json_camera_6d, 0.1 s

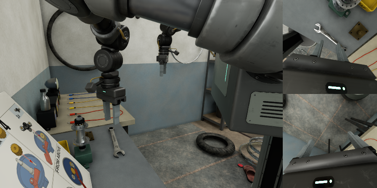R 145 -139 1045, -1 97 26, -29 25 -92, 110. L -107 90 567, 0 97 26, -72 -18 67, 42. Camera 1146, 1 -97 -26
{"right": {"position": [0.145, -0.139, 1.045], "rotation": [0.957, 0.081, -0.280, -0.291, 0.247, -0.924], "gripper": 0.110}, "left": {"position": [-0.107, 0.090, 0.567], "rotation": [-0.692, 0.185, -0.698, -0.722, -0.181, 0.668], "gripper": 0.042}}

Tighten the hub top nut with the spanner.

{"right": {"position": [0.144, -0.139, 1.044], "rotation": [0.956, 0.081, -0.282, -0.293, 0.247, -0.924], "gripper": 0.110}, "left": {"position": [-0.103, 0.113, 0.577], "rotation": [-0.305, 0.247, -0.920, -0.952, -0.082, 0.294], "gripper": 0.042}}
